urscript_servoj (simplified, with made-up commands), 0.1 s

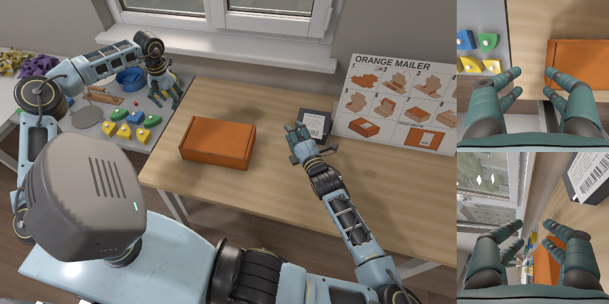R joints -1 73 -13 119 51 -3 -173, 560 -250 161, 86 50 -11, 0 -21 -98, 29, tips 18 -23 131, 19 22 131, -19 23 131, -19 -23 131. L joints 123 25 -125 68 -55 85 -57, 569 189 194, 0 0 -100, 2 -100 0, 35, tips 19 26 131, 19 -25 131, -19 -26 131, -19 25 131. Torso joints 611. Base. Camera -9 -245 821, 54 22 -81, 28 -96 -7
right: servoj([-0.0138, 1.2687, -0.2221, 2.0766, 0.8916, -0.0550, -3.0271])
right: rq_move(189)
right: set_thumb([0.018, -0.023, 0.131])
right: set_index([0.019, 0.022, 0.131])
right: set_middle([-0.019, 0.023, 0.131])
right: set_ring([-0.019, -0.023, 0.131])
left: servoj([2.1485, 0.4363, -2.1875, 1.1850, -0.9638, 1.4804, -0.9967])
left: rq_move(175)
left: set_thumb([0.019, 0.026, 0.131])
left: set_index([0.019, -0.025, 0.131])
left: set_middle([-0.019, -0.026, 0.131])
left: set_ring([-0.019, 0.025, 0.131])
set_torso([0.611])
set_base([0.000, 0.000, 0.0000])

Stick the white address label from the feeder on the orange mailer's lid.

right: servoj([-0.1080, 1.1055, -0.0810, 2.0944, 0.8033, -0.1772, -3.0178])
right: rq_move(188)
right: set_thumb([0.018, -0.023, 0.132])
right: set_index([0.019, 0.023, 0.131])
right: set_ring([-0.019, -0.023, 0.132])
set_base([0.000, 0.000, -0.0005])
